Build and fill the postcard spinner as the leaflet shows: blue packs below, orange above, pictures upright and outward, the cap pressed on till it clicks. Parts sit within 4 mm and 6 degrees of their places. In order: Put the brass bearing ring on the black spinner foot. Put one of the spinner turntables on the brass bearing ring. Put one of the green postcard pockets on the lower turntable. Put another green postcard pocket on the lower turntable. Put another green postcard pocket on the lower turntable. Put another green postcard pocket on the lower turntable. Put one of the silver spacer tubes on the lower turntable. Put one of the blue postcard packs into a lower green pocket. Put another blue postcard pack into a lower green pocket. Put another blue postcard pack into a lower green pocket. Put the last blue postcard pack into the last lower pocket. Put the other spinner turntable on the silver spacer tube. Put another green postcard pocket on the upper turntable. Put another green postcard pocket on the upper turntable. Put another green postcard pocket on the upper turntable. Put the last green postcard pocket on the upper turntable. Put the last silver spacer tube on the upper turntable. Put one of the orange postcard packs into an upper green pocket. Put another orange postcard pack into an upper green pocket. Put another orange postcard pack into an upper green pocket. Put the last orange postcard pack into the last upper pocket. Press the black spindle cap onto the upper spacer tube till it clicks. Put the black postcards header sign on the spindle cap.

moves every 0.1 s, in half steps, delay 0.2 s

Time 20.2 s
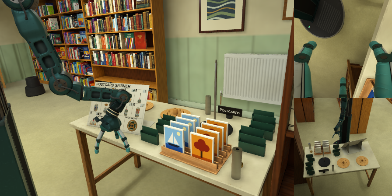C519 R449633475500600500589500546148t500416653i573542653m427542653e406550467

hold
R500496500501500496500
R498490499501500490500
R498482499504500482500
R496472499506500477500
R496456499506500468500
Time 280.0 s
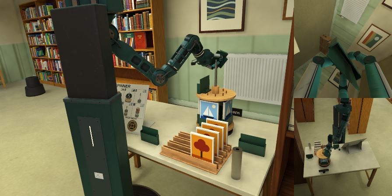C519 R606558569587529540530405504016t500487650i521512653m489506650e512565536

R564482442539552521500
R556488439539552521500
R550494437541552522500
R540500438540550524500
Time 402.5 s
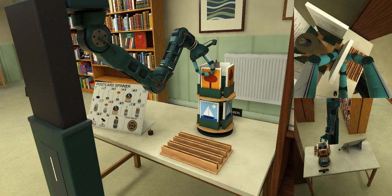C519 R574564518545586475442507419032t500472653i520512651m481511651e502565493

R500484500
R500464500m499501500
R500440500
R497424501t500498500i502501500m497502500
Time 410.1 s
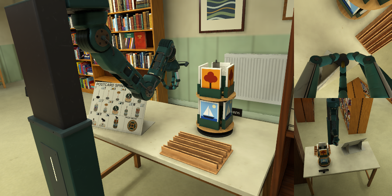C519 R531581545498600497462497408024t500481651i517510651m481511651e493569498

R575404502501506498500
R578406499501506498500
R578406494501506498500
R579408490i475487485
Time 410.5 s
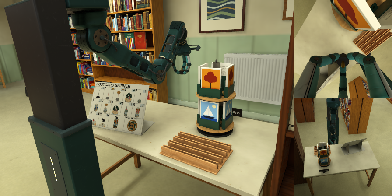C519 R550558545499600497457497410024t500481651i517510651m481511651e507552503

R579410485500504500500i475487485
R581412479500506500500i475487485
R584418474501508498500i475487485
R590432469504508498500i475487485
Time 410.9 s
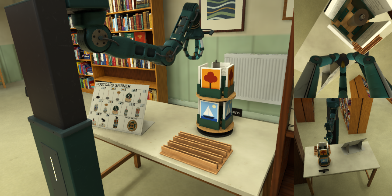C519 R564542542498600497454497411024t500481651i517510651m481511651e519530502

R592454463504506498500i475487485
R580494467504506498500i475488485
R559528477503506495500i475488485
R534542489i475488485
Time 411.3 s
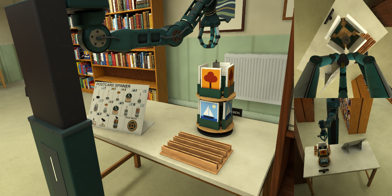C519 R582532535498600499450499413024t500481651i517510651m481511651e526511495

R513538499i475488485
R502522501i475488485
Ri475488485m526485483
Ri475488485
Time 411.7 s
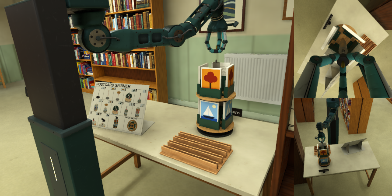C519 R587539534500600500449500414024t500481651i517510651m481511651e527515493

Ri475488485
R500502500i475488485
R500506500i475488485
R500510500i475488485
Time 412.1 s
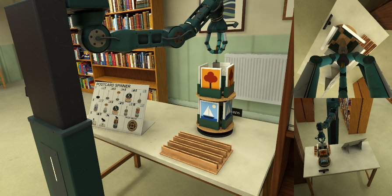C519 R587540534500600500449500414024t500481651i517510651m481511651e527515493

R500512500502500501500i475488485
R500510500i475488485
R500510500i475488485
R500512500i475488485
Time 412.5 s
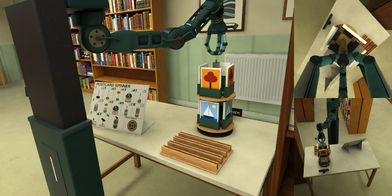C519 R587542534500600501449501414024t500481651i517510651m481511651e527517493

R500512500i475488485
R500512500i475488485
R500510500i475488485
R500512500i475488485
